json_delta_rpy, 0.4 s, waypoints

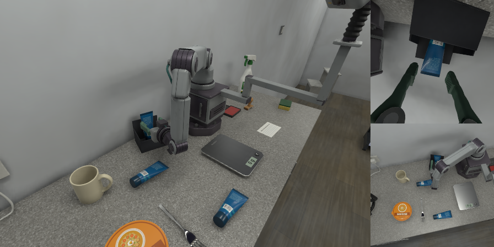R 286 -28 126, -30 -94 -18, 95 -31 3, 62. Camera 682 477 539, -64 -54 -54, -65 76 2

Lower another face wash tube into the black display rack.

{"arm": {"position": {"x": 9.3, "y": 41.8, "z": 25.0}, "rotation": {"roll": 16.7, "pitch": -12.4, "yaw": -15.4}, "grip": 0.80}}
